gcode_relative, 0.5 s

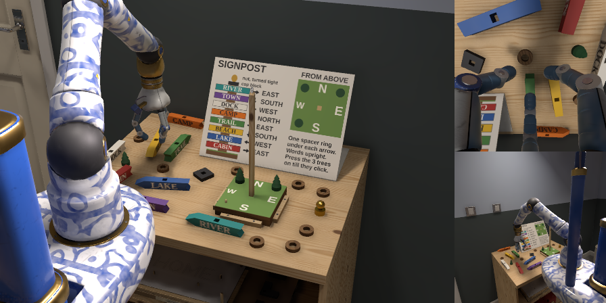R 554 113 874, -5 -2 -100, 53 85 -4, 44, tips 0 -30 146, 26 15 146, -26 15 147. Base. Camera -708 -616 1666, 80 32 -51, 37 -93 -2

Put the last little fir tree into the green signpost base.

G91 G1 X-11.3 Y94.3 Z-19.3 A0.7 B-2.5 C8.6 S43.7
